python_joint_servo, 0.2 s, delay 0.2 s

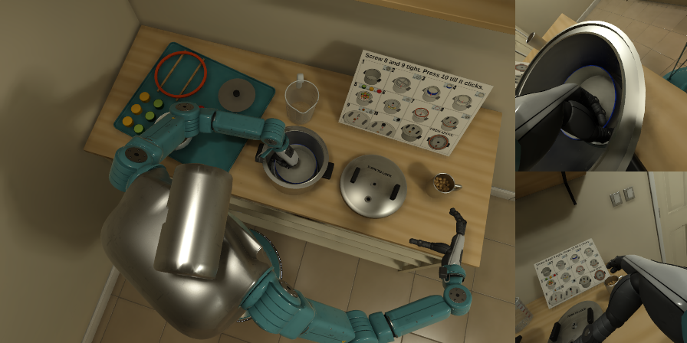R joints 19 42 17 68 98 -68 1, 514 -434 219, 22 88 -42, 97 -23 3, 96, tips 15 -30 113, 21 123 113, 4 123 114. L joints 51 23 -69 93 53 -77 -5, 407 66 57, -15 34 -93, -37 85 37, 0, tips 16 -26 126, 19 -38 104, 4 -37 101. Torso joints 418. Base. Camera 60 -233 1395, 19 24 -95, 67 -74 -5
right.servo_j([0.337, 0.731, 0.291, 1.193, 1.717, -1.192, 0.019])
right.gripper.move(0.096)
right.move_thumb(0.015, -0.030, 0.113)
right.move_index(0.021, 0.123, 0.113)
right.move_middle(0.004, 0.123, 0.114)
left.servo_j([0.882, 0.394, -1.206, 1.621, 0.916, -1.352, -0.079])
left.gripper.move(0.000)
left.move_thumb(0.016, -0.026, 0.126)
left.move_index(0.019, -0.038, 0.104)
left.move_middle(0.004, -0.037, 0.101)
torso.move(0.418)
base.move(0.000, 0.000, 0.000)

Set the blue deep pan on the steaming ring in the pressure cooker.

right.servo_j([0.337, 0.732, 0.292, 1.194, 1.717, -1.192, 0.020])
left.servo_j([0.882, 0.405, -1.205, 1.631, 0.921, -1.358, -0.080])
left.move_thumb(0.017, -0.044, 0.122)
left.move_index(0.018, -0.034, 0.101)
left.move_middle(0.004, -0.034, 0.099)
